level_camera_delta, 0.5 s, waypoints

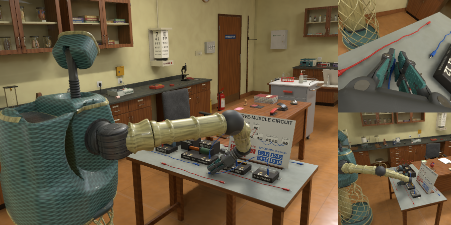R 230 783 1675, -81 59 6, 7 0 100, 11. Base. Camera 817, -1 24 97, 100 4 0

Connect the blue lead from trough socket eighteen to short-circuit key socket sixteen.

R515413498503469457495 B500500500
